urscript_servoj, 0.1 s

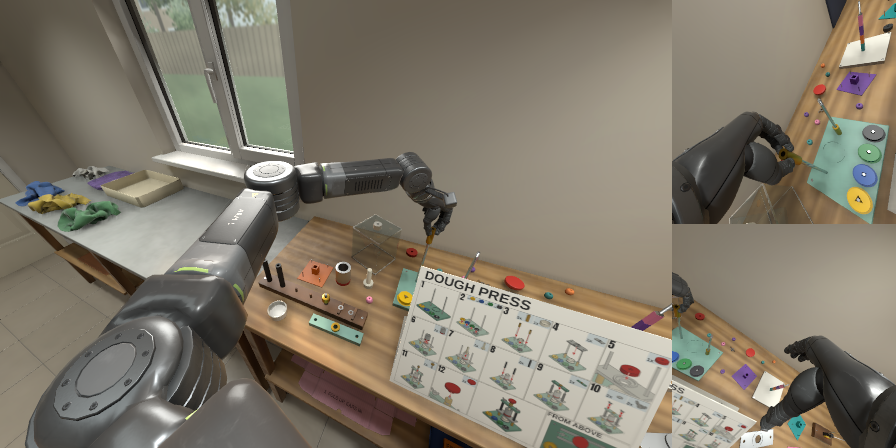R joints 114 31 -77 67 -95 86 -158, 587 -177 498, 0 0 -100, 96 26 0, 96, tips 15 -12 123, 21 106 124, 4 106 125, -13 107 122, -28 104 102. L joints 94 37 -93 76 83 -53 17, 630 172 244, 2 -3 -100, -91 42 -3, 8, tips 15 -34 124, 24 -56 125, 5 -59 125, -10 -43 56, -22 -42 51. Torso joints 357. Base. Head 40 36. Camera 64 57 645, 61 52 -59, 64 -77 -1
servoj([1.9823, 0.5347, -1.3399, 1.1608, -1.6645, 1.5075, -2.7595]) # right
rq_move(0) # right
set_thumb([0.015, -0.012, 0.123]) # right
set_index([0.021, 0.106, 0.124]) # right
set_middle([0.004, 0.106, 0.125]) # right
set_ring([-0.013, 0.107, 0.122]) # right
set_little([-0.028, 0.104, 0.102]) # right
servoj([1.6402, 0.6494, -1.6158, 1.3184, 1.4469, -0.9182, 0.3024]) # left
rq_move(233) # left
set_thumb([0.015, -0.034, 0.124]) # left
set_index([0.024, -0.056, 0.125]) # left
set_middle([0.005, -0.059, 0.125]) # left
set_ring([-0.010, -0.043, 0.056]) # left
set_little([-0.022, -0.042, 0.051]) # left
set_torso([0.357])
set_base([0.000, 0.000, 0.0000])
set_head([0.6975, 0.6297])

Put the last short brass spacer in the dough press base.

servoj([1.6291, 0.6514, -1.6173, 1.3205, 1.4391, -0.9081, 0.3052]) # left
rq_move(255) # left
set_thumb([0.016, -0.049, 0.119]) # left
set_index([0.022, -0.048, 0.122]) # left
set_middle([0.006, -0.051, 0.122]) # left
set_ring([-0.011, -0.042, 0.056]) # left
set_little([-0.021, -0.041, 0.052]) # left
set_head([0.6959, 0.6294])
